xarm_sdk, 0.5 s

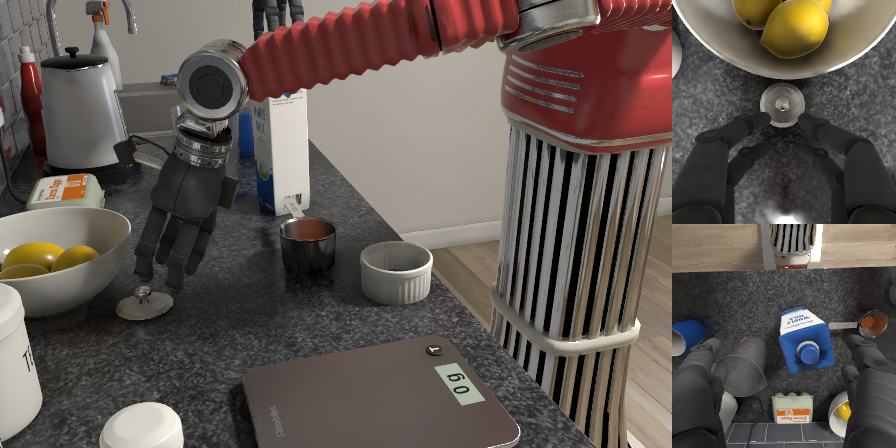R 539 -74 265, 0 0 -100, 0 100 0, 126, tips 18 -74 147, 18 74 147, -18 74 147, -18 -74 147. L 744 246 56, 31 -15 -94, -42 -91 0, 28, tips 18 22 147, 18 -22 147, -18 -22 146, -18 22 146. Camera 738 942 397, -25 -88 -40, -96 28 -2
right.set_servo_cartesian([539.1, -73.9, 265.3, -180.0, -0.1, 180.0])
right.set_gripper_position(850)
right.move_thumb(18.4, -73.8, 146.7)
right.move_index(18.4, 73.6, 146.7)
right.move_middle(-18.4, 73.6, 146.7)
right.move_ring(-18.4, -73.6, 146.7)
left.set_servo_cartesian([744.4, 246.4, 55.8, 179.8, -20.0, -24.5])
left.set_gripper_position(186)
left.move_thumb(18.3, 21.7, 146.5)
left.move_index(18.4, -21.9, 146.7)
left.move_middle(-18.4, -22.0, 146.2)
left.move_ring(-18.4, 21.6, 146.4)

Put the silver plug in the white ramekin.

right.set_servo_cartesian([539.1, -74.0, 265.3, -180.0, -0.1, 180.0])
left.set_servo_cartesian([759.8, 239.6, 26.8, 180.1, -17.5, -20.1])
left.move_index(18.4, -22.0, 146.7)
left.move_middle(-18.4, -22.1, 146.2)
left.move_ring(-18.4, 21.7, 146.4)
